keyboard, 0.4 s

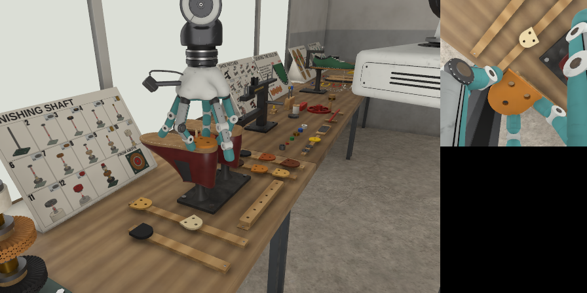R -36 224 599, -1 100 0, 66 1 75, 50, tips 0 -33 147, 94 -30 144, 19 26 147, -20 27 146, -94 -30 144. Camera 464, 0 37 93, 100 1 0

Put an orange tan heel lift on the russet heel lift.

> a6 f8 w97 q1 x15 middle 2 0 0 ring -1 0 0
